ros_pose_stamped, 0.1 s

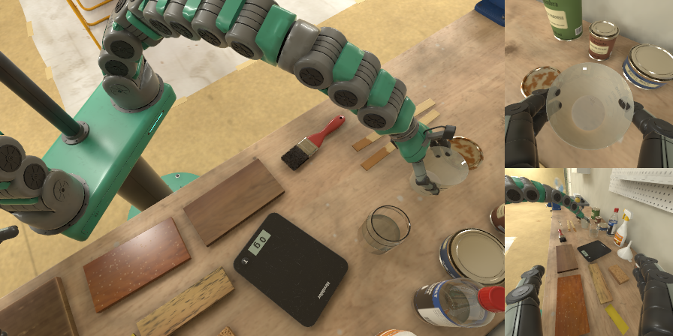R 362 -352 1207, 72 57 -41, 66 -75 12, 126, tips 0 -75 146, 12 74 147, -12 74 147. L 964 184 956, 72 -2 -69, -3 -100 0, 85, tips 0 53 146, 12 -49 147, -12 -48 146. Camera 749 -241 1621, -26 38 -89, 92 39 -10
right_pose: {position: {x: 0.3619, y: -0.3522, z: 1.2072}, orientation: {x: -0.774, y: -0.326, z: -0.524, w: 0.145}}
right_gripper: {position: 0.1261}
right_thumb: {thumb_x: 0.0000, thumb_y: -0.0749, thumb_z: 0.1456}
right_index: {index_x: 0.0115, index_y: 0.0736, index_z: 0.1467}
right_middle: {middle_x: -0.0115, middle_y: 0.0736, middle_z: 0.1467}
left_pose: {position: {x: 0.9639, y: 0.1838, z: 0.9557}, orientation: {x: 0.920, y: -0.012, z: 0.392, w: 0.004}}
left_gripper: {position: 0.0846}
left_thumb: {thumb_x: 0.0000, thumb_y: 0.0531, thumb_z: 0.1458}
left_index: {index_x: 0.0115, index_y: -0.0490, index_z: 0.1467}
left_middle: {middle_x: -0.0115, middle_y: -0.0482, middle_z: 0.1465}

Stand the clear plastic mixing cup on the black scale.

right_pose: {position: {x: 0.3618, y: -0.3523, z: 1.2072}, orientation: {x: -0.774, y: -0.326, z: -0.524, w: 0.145}}
left_pose: {position: {x: 0.9625, y: 0.1835, z: 0.9657}, orientation: {x: 0.920, y: -0.013, z: 0.392, w: 0.004}}
left_gripper: {position: 0.0683}
left_thumb: {thumb_x: 0.0000, thumb_y: 0.0399, thumb_z: 0.1456}
left_index: {index_x: 0.0115, index_y: -0.0371, index_z: 0.1467}
left_middle: {middle_x: -0.0115, middle_y: -0.0363, middle_z: 0.1464}
